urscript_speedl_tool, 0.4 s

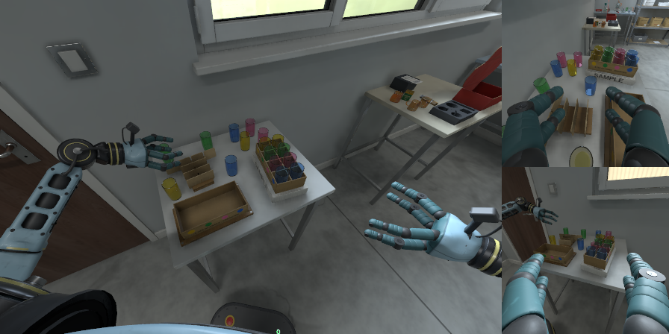R 297 364 196, -69 22 69, 71 2 70, 112, tips 19 -66 131, 19 66 131, -19 66 131, -19 -66 131. L -250 406 424, 72 45 53, 59 1 -81, 58, tips 19 36 131, 19 -38 131, -19 -38 131, -19 38 131. Base. Camera 628, 0 75 66, 100 0 0

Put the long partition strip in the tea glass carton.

speedl(in_tool([0.000, 0.000, 0.001, 0.00, 0.00, 0.00]), a=5) # right
rq_move(0) # right
set_thumb([0.000, 0.000, 0.000]) # right
set_index([0.000, 0.000, 0.000]) # right
set_middle([0.000, 0.000, 0.000]) # right
set_ring([0.000, 0.000, 0.000]) # right
speedl(in_tool([-0.070, -0.146, 0.161, -0.13, -0.35, 0.04]), a=5) # left
rq_move(204) # left
set_thumb([0.000, -0.040, 0.000]) # left
set_index([0.000, 0.036, 0.000]) # left
set_middle([0.000, 0.036, 0.000]) # left
set_ring([0.000, -0.036, 0.000]) # left
set_base([0.000, 0.000, 0.000])
